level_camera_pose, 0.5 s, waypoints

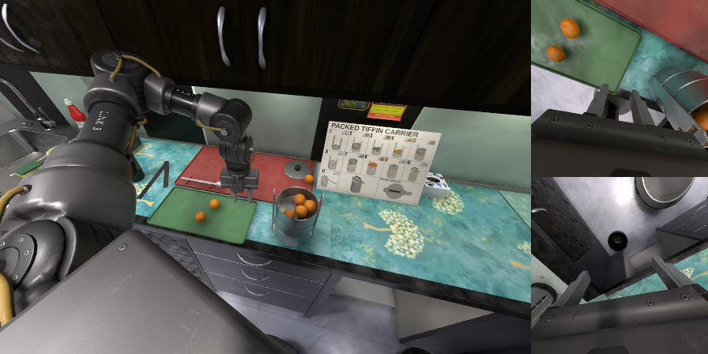R 605 331 -108, 0 100 0, -84 0 54, 110. L -78 503 415, 0 100 -1, 100 0 -5, 39. Base. Head 33 44. Camera 658, 0 69 72, 100 0 0
R651583223500600500416500554110 L481626354500600499600500495039 B500500500 E500500

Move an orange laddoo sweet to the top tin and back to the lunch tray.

L447644375500600500596500529039
